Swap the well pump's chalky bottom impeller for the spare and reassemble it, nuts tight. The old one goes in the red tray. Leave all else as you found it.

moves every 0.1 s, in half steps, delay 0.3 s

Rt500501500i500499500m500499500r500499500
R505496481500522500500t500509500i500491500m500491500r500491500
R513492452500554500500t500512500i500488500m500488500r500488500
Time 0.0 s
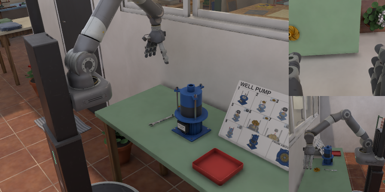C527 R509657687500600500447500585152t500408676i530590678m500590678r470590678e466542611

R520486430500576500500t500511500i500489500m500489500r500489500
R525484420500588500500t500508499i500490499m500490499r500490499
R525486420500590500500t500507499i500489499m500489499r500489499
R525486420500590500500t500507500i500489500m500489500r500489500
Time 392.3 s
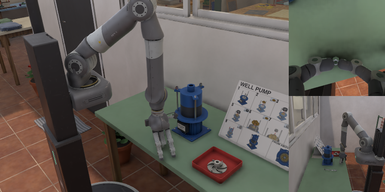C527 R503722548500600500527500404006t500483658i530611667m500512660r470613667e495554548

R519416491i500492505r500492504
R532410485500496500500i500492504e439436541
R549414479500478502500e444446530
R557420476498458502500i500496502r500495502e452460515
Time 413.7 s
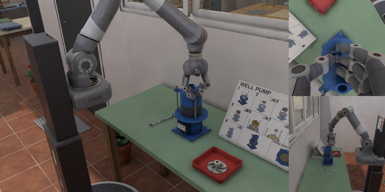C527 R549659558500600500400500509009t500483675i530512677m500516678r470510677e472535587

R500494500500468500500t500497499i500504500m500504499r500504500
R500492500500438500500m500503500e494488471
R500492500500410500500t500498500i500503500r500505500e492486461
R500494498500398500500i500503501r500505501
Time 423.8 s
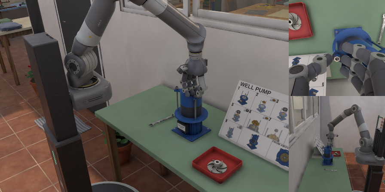C527 R549659557500600500448500586017t500478676i530519678m500519678r470518678e470532547

Ri500496501m500495500r500496501
R500500502500504500500t500505500m500495500
R500500500500512500500t500501500i500499500m500499500r500499500
R500500500500526500500t500503498i500499499r500499499
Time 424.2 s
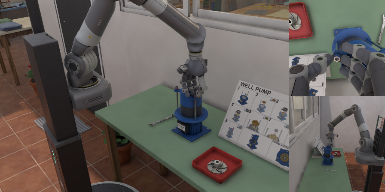C527 R549659558500600500449500586012t500481676i530518678m500517678r470517678e470532547

R500500500500558500500t500506497i500498498m500498498r500498498
R500500502500588500500t500507497i500497498m500496498r500497498
R500500502500602500500
R500498502500606500500i500498500
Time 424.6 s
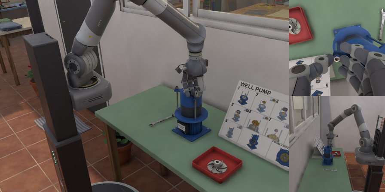C527 R549659558500600500471500596010t500483676i530515678m500516678r470514678e470531549

R500498502500606500500
R500500502500604500500
R500500502500604500500t500506498i500502501m500495499r500499500
R500500502500604500500i500501500
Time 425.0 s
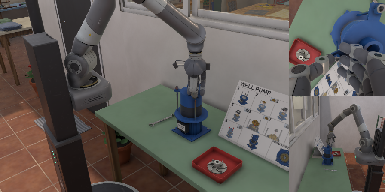C527 R549659557500600500549500587009t500484675i530511676m500516678r470512676e470531555

R500498502500604500500
R500498502500606500500
R502500502500606500500m500494498
R502500500500604500500
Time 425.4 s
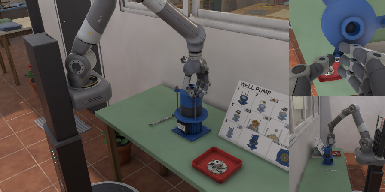C527 R549659558500600500599500516009t500484675i530512677m500516678r470511676e470530560

R502500500500604500500e501500518
R500500500500604500500
R500500500500604500500
R500500500500606500500
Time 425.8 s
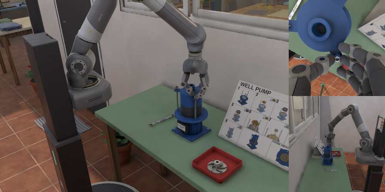C527 R549659558500600500586500448009t500484675i530512676m500516678r470511676e470530565

R500500500500606500500
R500500500498604500500
R500500500498604500500
R500500500500604500500
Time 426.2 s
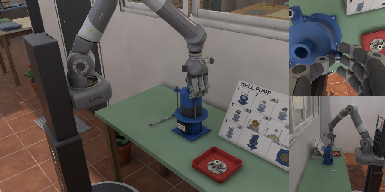C527 R549659558500600500522500402009t500484675i530512676m500516678r470511676e471531571

R500500498500604500500
R500500498500606500500
R498500500500604500500
R498500500500604500500e502508528
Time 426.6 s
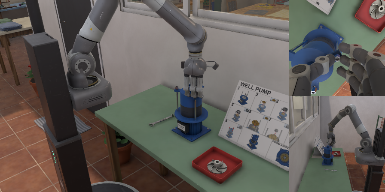C527 R549659558500600500437500422008t500484675i530512676m500516678r470511676e471532578

R498500500500604500500
R498500500500598500500m500493497
R498500500500560500500
R498500500500520500500
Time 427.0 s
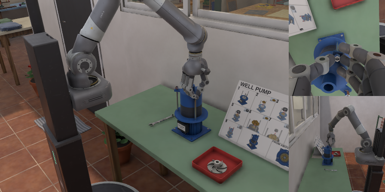C527 R549659558500600500400500491008t500484675i530512676m500516678r470511676e472534585

hold
hold
Rt500504499m500495498
R498498500500494500500t500501500m500498500
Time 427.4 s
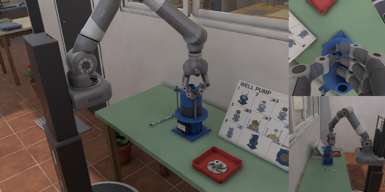C527 R549659558501600500400501509008t500484675i530512676m500516678r470511676e472535588

R498496500500482500500t500499500i500501500m500501500r500501500
R500494500498468502500t500498500i500503500m500502500r500503500
R500492500498438502500t500497499i500504500m500504499r500504500
R500492500500408500500m500503500
R500494498502398500500t500497500i500504501r500504501
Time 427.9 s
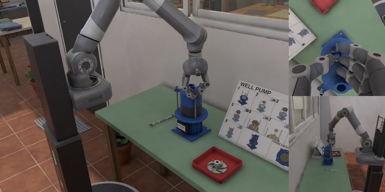C527 R549658558500600500400500496010t500483676i530512676m500516678r470512676e472535587

R500498500500396500500r500504501
R500500502500396500500t500498501i500503501r500504501
R500500502500396500500i500503501r500503501
R500498498500396500500
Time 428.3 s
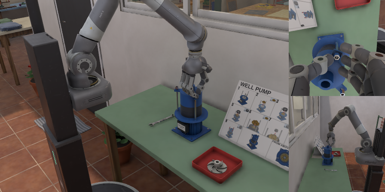C527 R549657558500600500429500429016t500480675i530517677m500519678r470516677e471532580

R500498500500396500500
R500500500500396500500
R500500500500396500500
R500500500500396500500
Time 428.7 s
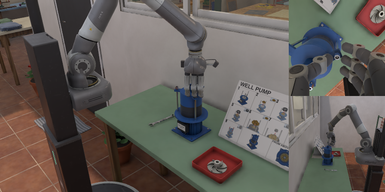C527 R549657558500600499492499400017t500479676i530519678m500519678r470519678e470531574

R500500500500396500500
R500500500500396502500e499498466
R500500500500396502500
R500498498500396500500
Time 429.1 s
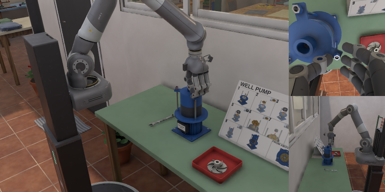C527 R549657558501600499566499425017t500479676i530519678m500519678r470519678e469530568

R500498500500396500500
R500500500500396500500
R500502500500396502500
R500500500500396502500
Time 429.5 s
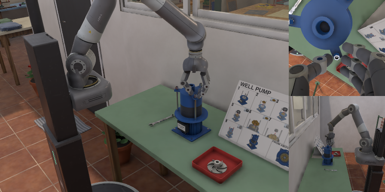C527 R549657558500600499600500505017t500479676i530519678m500519678r470519678e469530562

R500500500500396500500
R500500500500396500500
R500500500500396500500
R498504502500396500500
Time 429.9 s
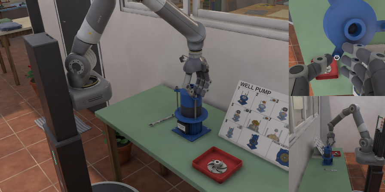C527 R549657558500600500573500569017t500479676i530519678m500519678r470519678e469530557

R498506502500396500500
R500508500500396500500
R500510498500404500500
R500506500500440500500
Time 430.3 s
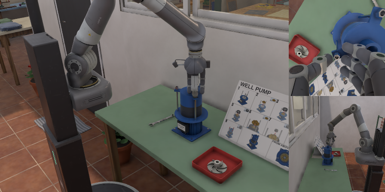C527 R549658558500600500502500600017t500479676i530519678m500519678r470519678e469531551

R500500500500478500500
hold
Rr500503501
Rt500504500i500496500m500496500r500498501
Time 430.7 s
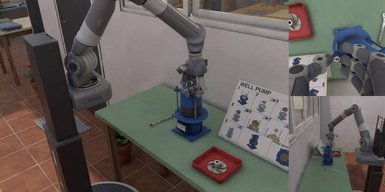C527 R549659557500600500447500585017t500479676i530519678m500519678r470518678e470532548

R500500502500504500500t500505500m500495500r500496500
R500500502500506500500t500505500i500495500m500495500
R500500500498512500500t500502500i500499500m500499500r500499500
R500500500500524500500t500503498m500499499r500499499
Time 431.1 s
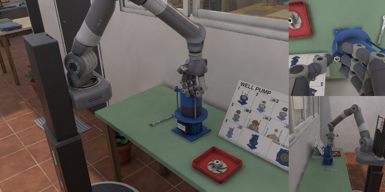C527 R549659558500600500449500586011t500482676i530516678m500516678r470516678e470532548

R500500500500556500500t500506497i500499499m500497498r500498499
R500500500500586500500t500508496i500497498m500496498r500497498
R498500500500598500500t500507497r500497499
R498498502500602500500m500495499
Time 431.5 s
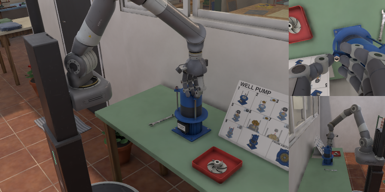C527 R549659558500600500470500595010t500483675i530516678m500516678r470514677e470531550

R500498502500602500500t500506498i500499500
R500500502500602500500
R500500502500602500500m500494498
R500502502500600500500
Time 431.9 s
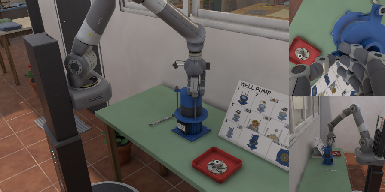C527 R549659557500600500544500590008t500484675i530512676m500516678r470511676e470531555

R500500502500600500500
R500500502500602500500e500500516
R500502502500602500500
R500500500500602500500
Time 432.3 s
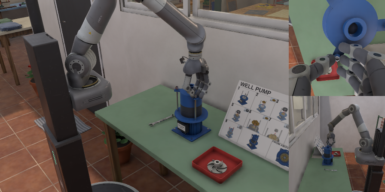C527 R549659558500600500597500523007t500485675i530512676m500516678r470511676e470530561

R500500500500602500500
R502502500500600500500r500499500
R502502500500600500500
R500500500500602500500
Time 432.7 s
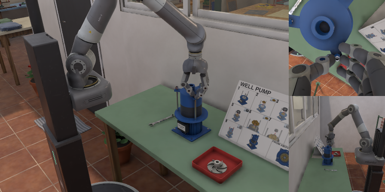C527 R549659558500600500590500456007t500485674i530512676m500516678r470511676e470530565

R500500500500602500500i500499500
R500502500498602500500t500504499m500493497
R500502500498600500500
R500500500500600498500
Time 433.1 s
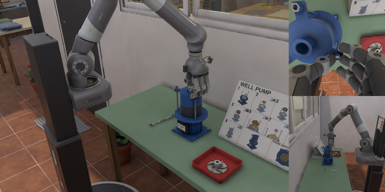C527 R549659558500600501533501406007t500485674i530512676m500516678r470510676e471531571

R500500500500602498500
R500502500500602500500
R500502500500600500500t500501500i500502501m500495499r500501501
R500502500500600500500r500502501
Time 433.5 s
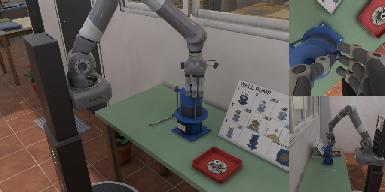C527 R549659558501600500458500409007t500485675i530511676m500515678r470510676e471532578

R500502500500602500500e504510530
R500502500500602502500
R500502500500600502500
R500502500500594500500
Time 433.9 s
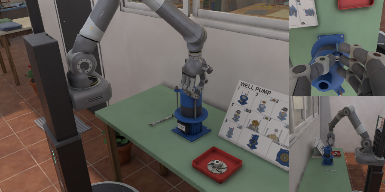C527 R549659558500600500403500475007t500484675i530513677m500515678r470512677e472534584

R500502500500558500500
R500502500500520500500
R500502500
hold
